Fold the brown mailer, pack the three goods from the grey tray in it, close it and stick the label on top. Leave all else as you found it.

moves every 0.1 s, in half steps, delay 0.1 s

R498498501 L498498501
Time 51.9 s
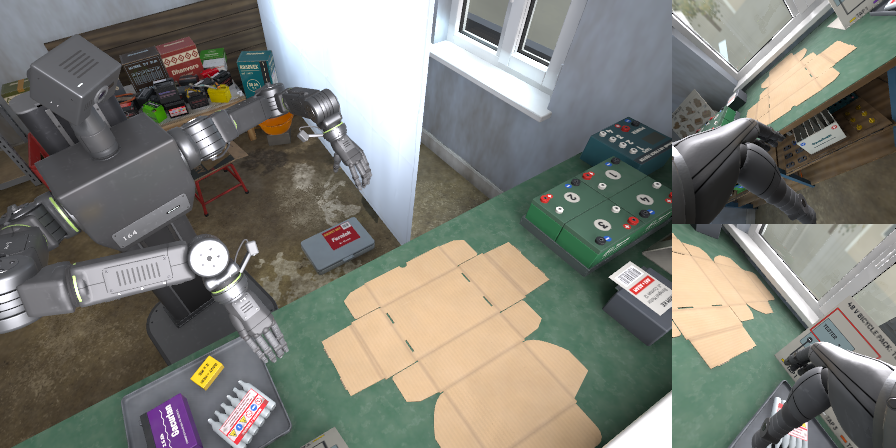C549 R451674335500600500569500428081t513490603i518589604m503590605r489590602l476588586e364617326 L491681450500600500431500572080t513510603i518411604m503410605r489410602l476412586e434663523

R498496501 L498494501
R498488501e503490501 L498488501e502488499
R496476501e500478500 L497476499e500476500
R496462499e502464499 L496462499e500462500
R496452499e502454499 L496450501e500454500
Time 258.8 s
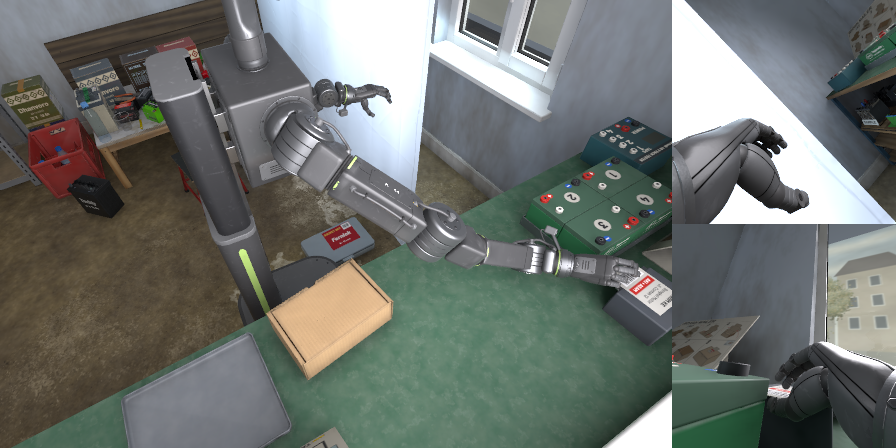C549 R644691375590543500535426443018t513524605i520556605m505554606r492534556l482533550e535652375 L520688543555582516421557477058t513496604i517425606m503425605r490425602l477423591e407684513

Rt500506500i500494500m500494500
Rt500501500i500494500m500494500
Rt500500499i500494499m500494499
Ri500494500m500498499
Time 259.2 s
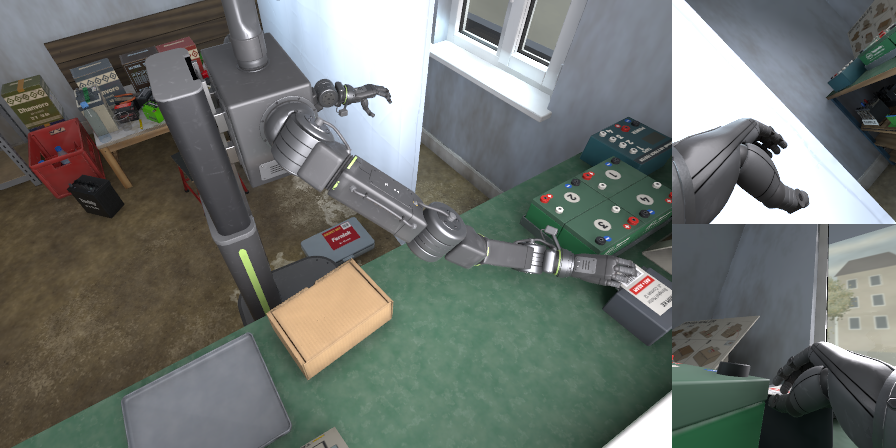C549 R644691375590543500535426443009t513527605i520549606m505547606r492534556l482533550e535652376 L520688544555582516421557477058t513496604i517425606m503425605r490425602l477423591e407684513

Ri500495500m500499499
Rt500502500m500498499
Rt501509498i499498498m500494498r500500499l500500499
Rt502517495i498495497m500491496r500500497l500500498
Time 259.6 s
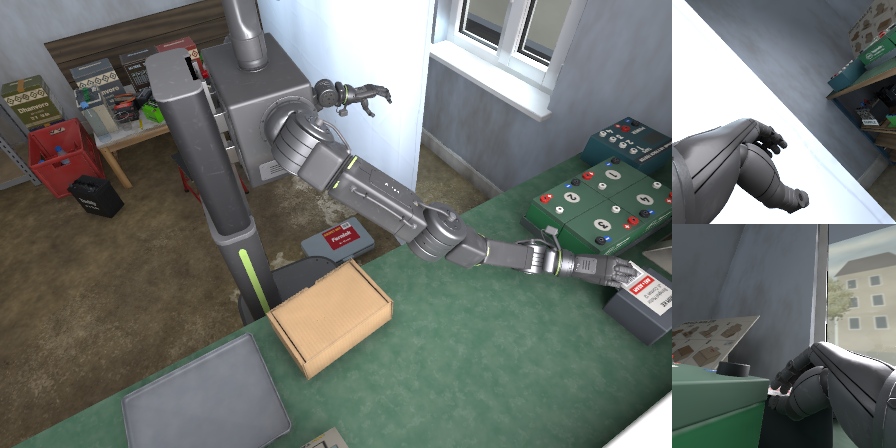C549 R644691375590543500535426443006t512526605i520543605m505547606r492534556l482533550e535652376 L520688543555582516421557477058t513496604i517425606m503425605r490425602l477423591e407684513

R495494504t502522491i498494496m499488494
R488486510l501500498
R484476517503500501500i500497499m498489494r500500498l501501498
R477468522504500501500t504518493m499489494r500500498
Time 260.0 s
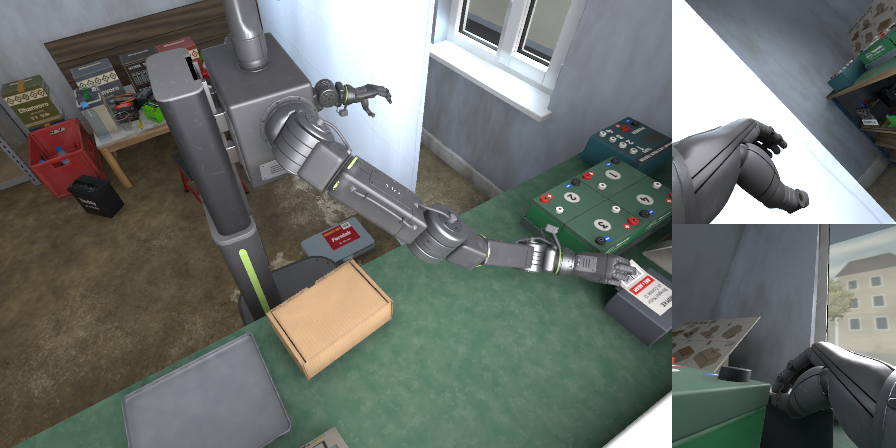C549 R644690376590543500536425444000t511531603i518538602m505546606r492535554l482533548e534651374 L520688543555582516421557477058t513496604i517425606m503425605r490425602l477423591e407684513

R476460524504500501500i499496499m500488494r500500498l500500498
R477454526t503515494i498493496m501491495r500500498l500500498
R475446527t502514494i497491495m499493496r500500498
R471440528i498490495m498494497r500500498l500500498
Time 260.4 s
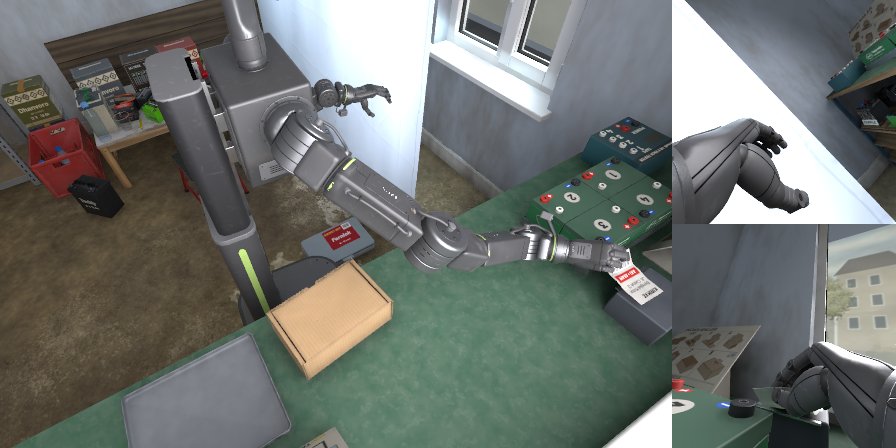C549 R640683380590544500536427442000t513533603i519541604m507541604r492535551l482534545e533648366 L519688544555582516421557477058t513496604i517425606m503425605r490425602l477423591e407684513

R465434528494498494500
R455432531484498488500r500500498l500501499e494470466
R437438528476500482500e485482465
R418450519475502480500e469500459
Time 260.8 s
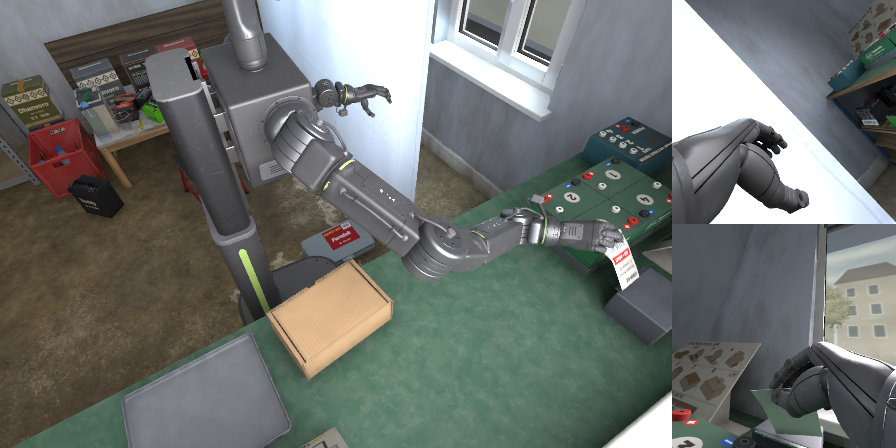C549 R633672385591541498533422447000t513532603i521539603m505542605r492535549l482534544e531643358 L520688543555582516421557477058t513496604i517425606m503425605r490425602l477423591e407684513

R400464510476502478500i495493496r500501498l500501499e455516455
R390472505476502476500e436536455
R388478503478502475500e419560462
R387482499478504475500e405574469
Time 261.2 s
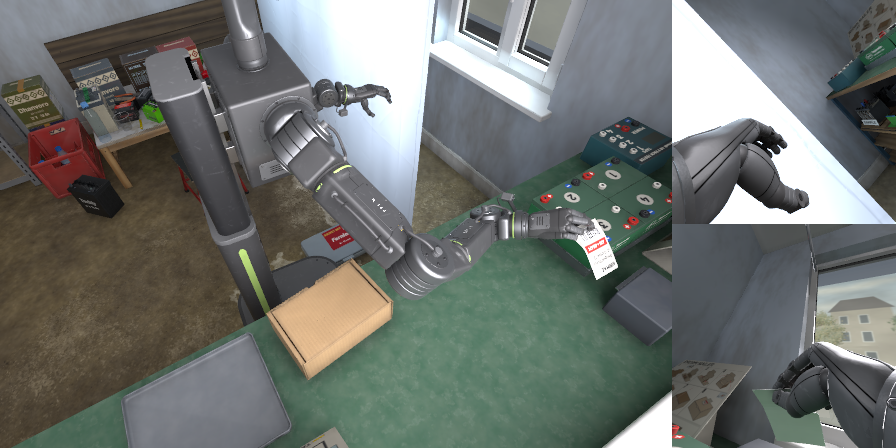C549 R616665387596528492523412459000t512533603i516540603m505542604r492536547l482535543e523644350 L520688543555582516421557477058t513496604i517425606m503425605r490425602l477423591e407684513

R408484493481504479500e416560478
R445490492e448536489
hold
Rt505515494i501491495m499495497
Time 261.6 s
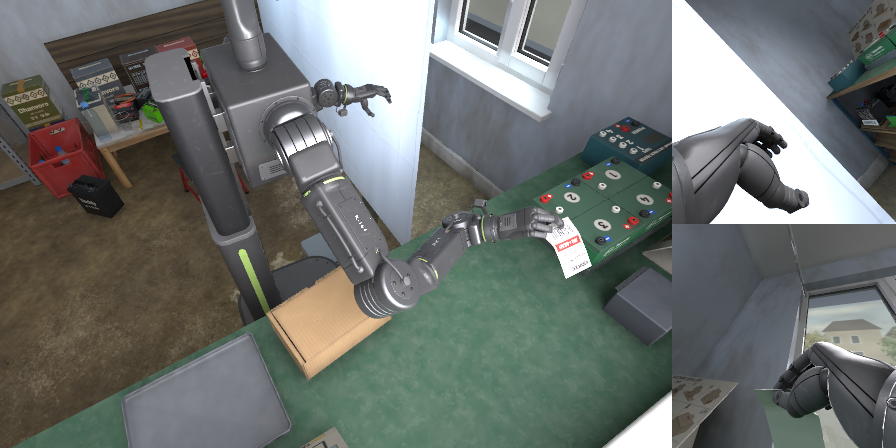C549 R602662387598518488513406468000t511533603i516540603m505542604r492536547l482535542e509654345 L519688543555582516421557477058t513496604i517425606m503425605r490425602l477423591e407684513

R498500501t504509498i502493497m500498499
Ri501493497
Rt503509497
hold
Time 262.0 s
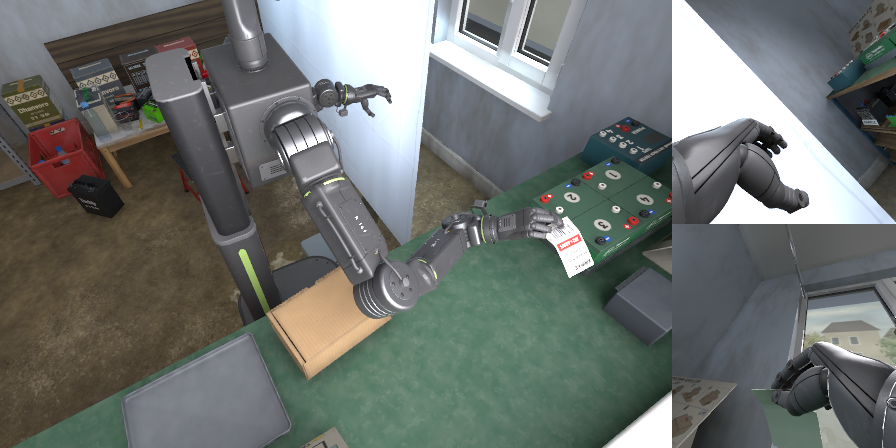C549 R602662387598517488512406468000t513532604i519540604m506543605r492536547l482535542e508655345 L520688543555582516421557477058t513496604i517425606m503425605r490425602l477423591e407684513

hold
R498496501 L498498501
R498488501e501490502 L498488501e500488500
R498472501e501474502 L498472501e500472500
